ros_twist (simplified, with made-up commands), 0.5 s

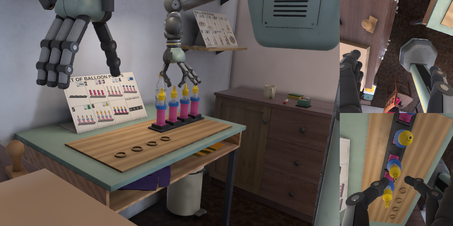R 528 -360 191, -7 -2 -100, -99 -15 7, 29, tips 0 -23 144, 23 99 132, 0 23 147, -23 98 133. L 333 353 323, 0 0 -100, 0 -100 0, 126, tips 0 76 145, 23 -74 147, 0 -74 147, -23 -74 147. Base. Camera -34 743 398, 45 -86 -26, -88 -47 5

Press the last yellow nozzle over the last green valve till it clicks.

right_twist: {linear: {x: 0.001, y: 0.000, z: 0.126}, angular: {x: 0.00, y: 0.00, z: 0.00}}
right_gripper: {position: 0.027}
right_thumb: {thumb_x: 0.000, thumb_y: 0.004, thumb_z: 0.000}
right_index: {index_x: 0.000, index_y: 0.003, index_z: -0.004}
right_middle: {middle_x: 0.000, middle_y: -0.002, middle_z: 0.000}
right_ring: {ring_x: 0.000, ring_y: 0.001, ring_z: -0.002}
left_twist: {linear: {x: 0.000, y: 0.000, z: 0.000}, angular: {x: 0.00, y: 0.00, z: 0.00}}
left_gripper: {position: 0.126}
left_thumb: {thumb_x: 0.000, thumb_y: 0.000, thumb_z: 0.000}
left_index: {index_x: 0.000, index_y: 0.000, index_z: 0.000}
left_middle: {middle_x: 0.000, middle_y: 0.000, middle_z: 0.000}
left_ring: {ring_x: 0.000, ring_y: 0.000, ring_z: 0.000}
cmd_vel: {linear: {x: 0.000, y: 0.000}, angular: {z: 0.000}}
